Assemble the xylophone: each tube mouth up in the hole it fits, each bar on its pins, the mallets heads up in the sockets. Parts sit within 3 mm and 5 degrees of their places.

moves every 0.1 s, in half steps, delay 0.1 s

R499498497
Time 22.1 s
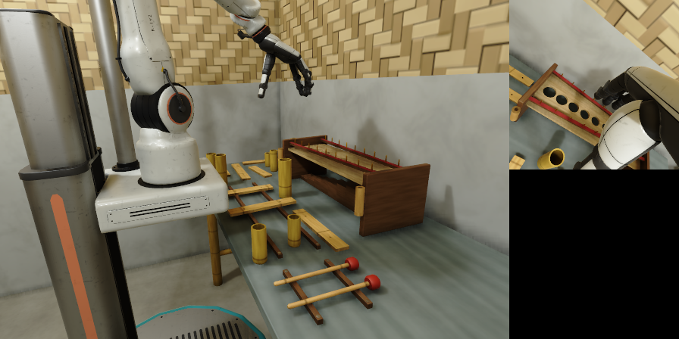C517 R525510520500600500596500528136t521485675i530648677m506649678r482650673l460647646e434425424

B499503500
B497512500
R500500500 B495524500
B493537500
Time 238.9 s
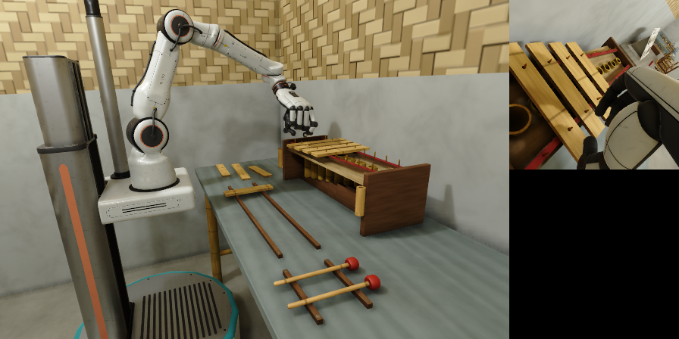C517 R537555538496600492566497425024t523535655i524599657m509562606r486557593l469555584e431454512

R416518572501466503500
R416520572501466503500
R416522572502466501500
R416522572502468501500
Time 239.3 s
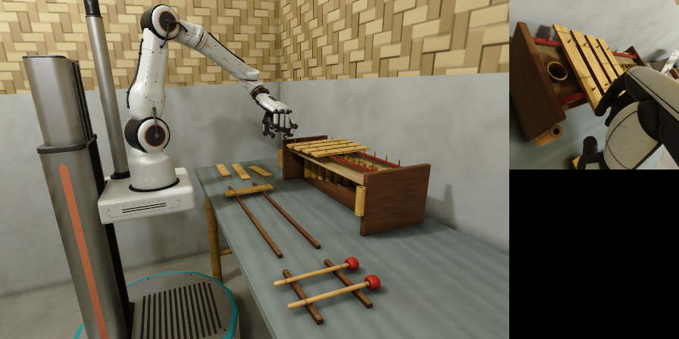C517 R519560554498599490583496445024t523535655i524599657m509562606r486557593l469555584e421451510

R416524572504468502500
R418526571505466502500
R419528569505466502500
R419528569505466502500
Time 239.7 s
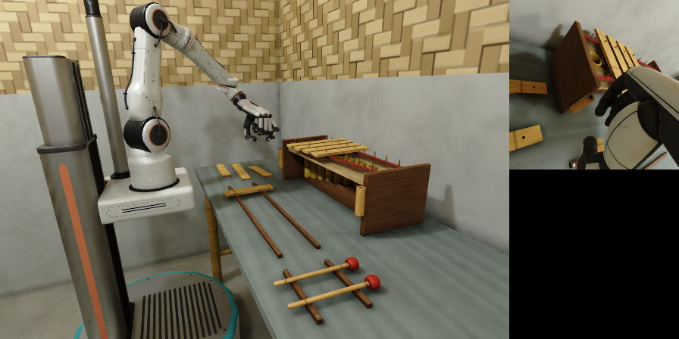C517 R501565570501600490594495467024t523535655i524599657m509562606r486557593l469555584e416450508

R418530571505466504500
R418534571505466504500
R421538570505468502500
R422544568505470502500
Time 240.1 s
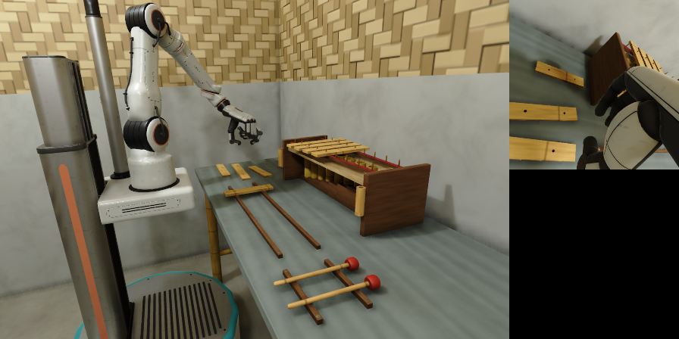C517 R484572586503600492600496492024t523535655i523599657m509562606r486557593l469555584e413451511

R425548565505472502500
R426554563507472503500
R435562559507474505500
R442570553507478505500
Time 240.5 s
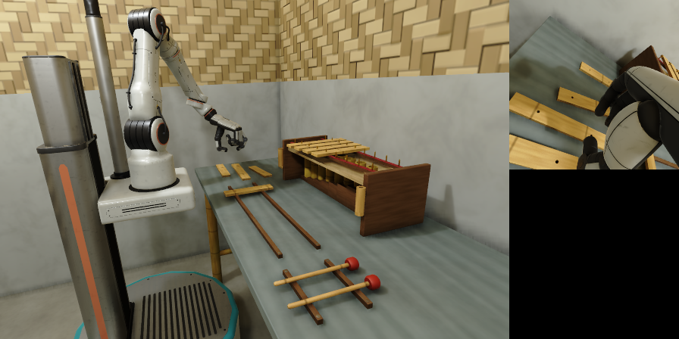C517 R467583600504600495599496513024t523535655i523599657m509562606r486557593l469555584e413453520

R452576544507482505500
R467572529506488507500
R481562518
R491546511505498504500
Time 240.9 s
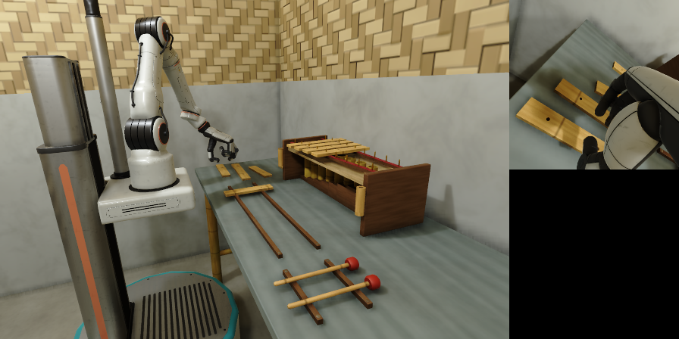C517 R458599608501600498597499524024t523535655i523599657m509562606r486557593l469555584e413457532

R495526507
R500510500
hold
hold
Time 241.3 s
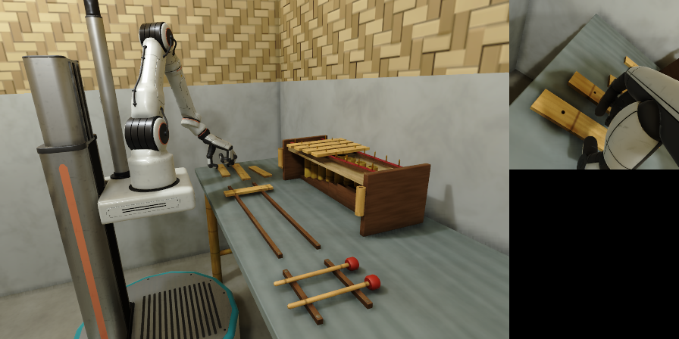C517 R457605610500600499597500525024t523535655i523599657m509562606r486557593l469555584e414459535

hold
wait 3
R503498499
hold
hold
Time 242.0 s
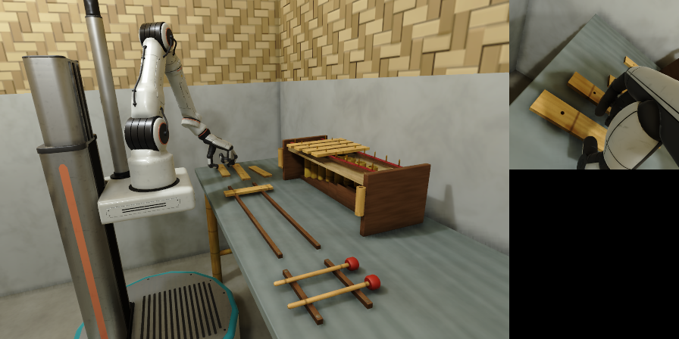C517 R457604610500600499597500525024t523535655i523599657m509562606r486557593l469555584e414459534

hold
R499502497
R497506497
R497508497
R498508499
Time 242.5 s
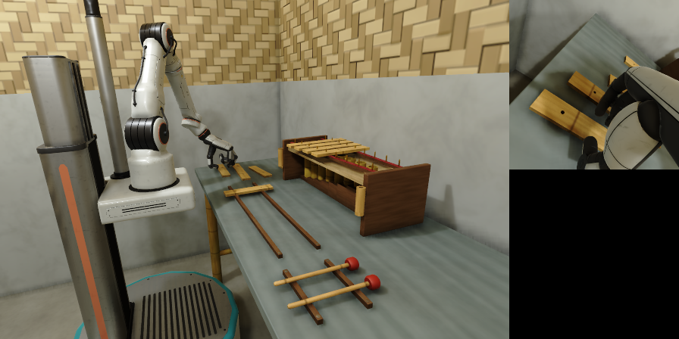C517 R457606609500600499597500525024t523535655i523599657m509562606r486557593l469555584e414459535

R498508499
R499508497
R497508497
R497508497
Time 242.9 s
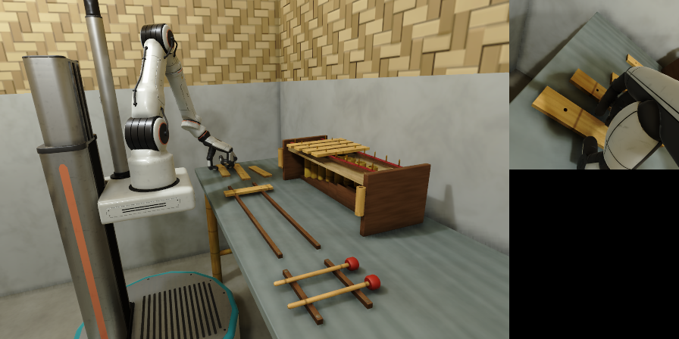C517 R457608609500600499597500525024t523535655i523599657m509562606r486557593l469555584e414460537

R496506498
R495504498
R495502498
hold
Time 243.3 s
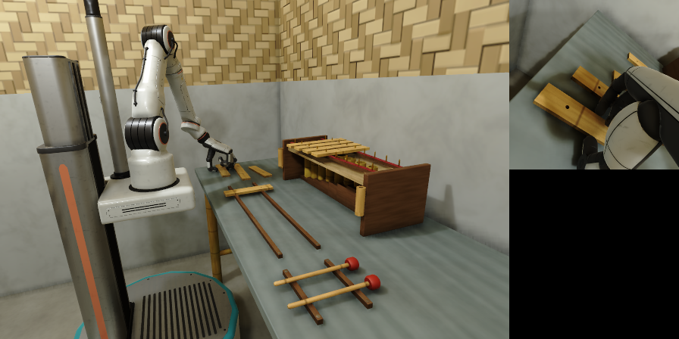C517 R456609609500600500597500525024t523535655i523599656m509562606r486557593l469555584e414460538

Ri500499500
R501498498
hold
hold
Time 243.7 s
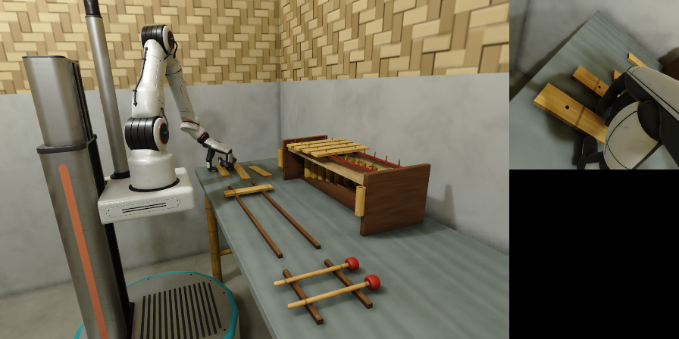C517 R456609609500600499597500525023t523535655i524598656m509562606r486557593l469555584e414460537

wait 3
R501500498t501505500i501495500
hold
Ri501495500
Rt500503498i500496498m500500499
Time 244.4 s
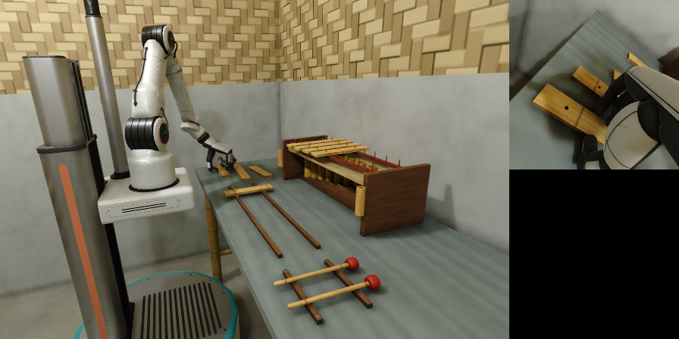C517 R456609609500600500597500525019t524538656i524595657m509562606r486557593l469555584e414460537

Rt501511495i502489495m500500496r500501497l501501497
Rt501519492i503481491m500499495r500500496l501501496
Rt502521492i504480491m500500495r500500496
Rt502522492i504479491m500500495r500500496l501501496
Rm500500495r500500496
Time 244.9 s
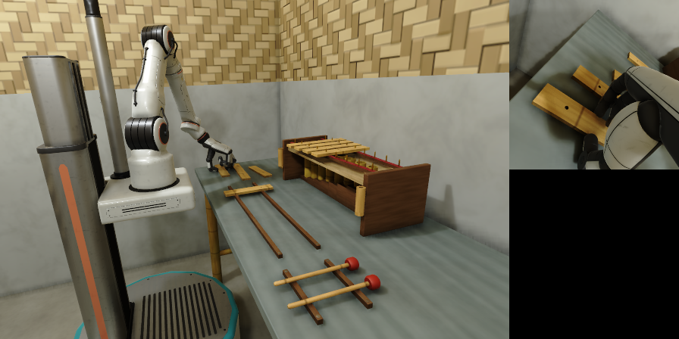C517 R456609609500600499597500525017t524539654i525594656m509561600r486557589l470556581e414460538

Rm500500496r500501496l501501497
Rm500500496r500501496l500501497
R499490497m500500496r500501496l500501497
R499476497m500500496r500501496l500501497
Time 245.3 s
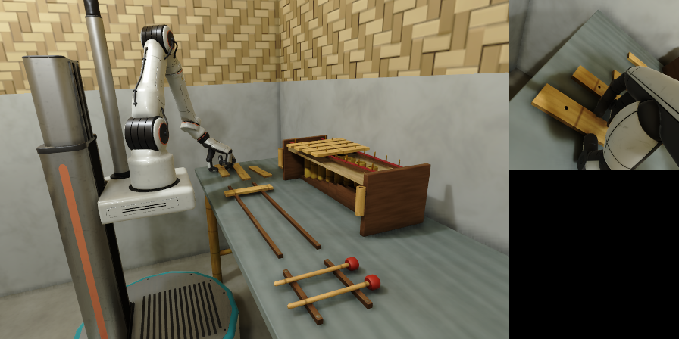C517 R456609609500600499597500525017t524539655i525594656m509562594r486558584l470558576e414460537

R501456498
R504436495t502522491m500502498r499502498l500501498
R515418487
R527410473
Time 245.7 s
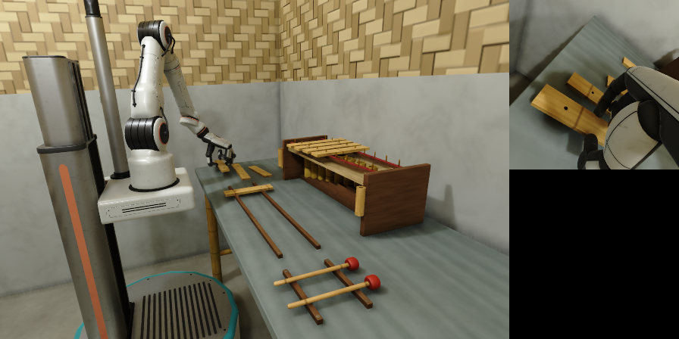C517 R456598609500600500597500525018t524539655i525594656m509563590r486560581l469559573e412455527

R540410459m500501499r500501499
R551416448
R561428442
R569436434
